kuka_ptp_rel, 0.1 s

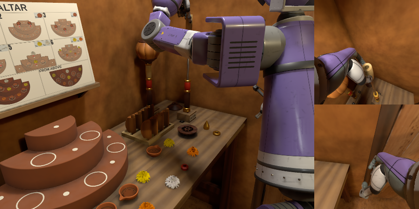R joints 63 50 -80 125 4 -94 140, 435 -183 69, 34 22 -91, 54 -84 0, 30, tips 16 16 107, 16 78 108, 6 43 74, -10 40 66. L joints 114 32 -38 80 64 -98 44, 610 157 526, 4 -37 -93, -100 -4 -3, 14, tips 16 -27 124, 16 -68 125, 6 -45 63, -11 -43 56. Torso joints 440. Base. Camera -549 451 562, 92 -11 -37, -12 -99 -2

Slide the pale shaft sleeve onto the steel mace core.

R: GRIP(30.5)
L: PTP_REL {A1 -0.30, A2 0.15, A3 0.05, A4 0.36, A5 -0.01, A6 0.08, A7 0.11}
L: GRIP(0.0)
